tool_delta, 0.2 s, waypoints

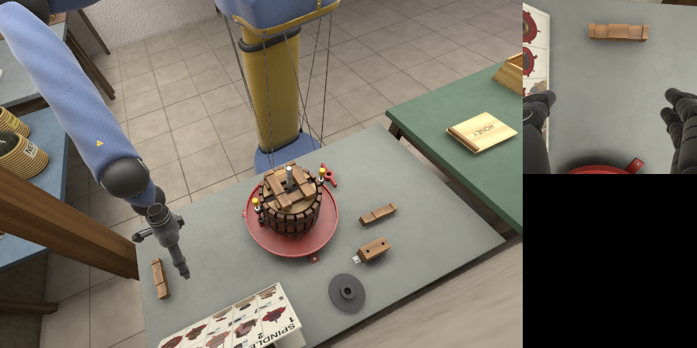R -350 741 238, -9 99 -14, -44 9 90, 151, tips 0 -87 177, 15 86 178, -15 86 178. Base. Camera 1631, -9 82 56, 99 11 0

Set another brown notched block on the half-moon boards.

R617508585497508499499t500500500i500500500m500499500 B500500500
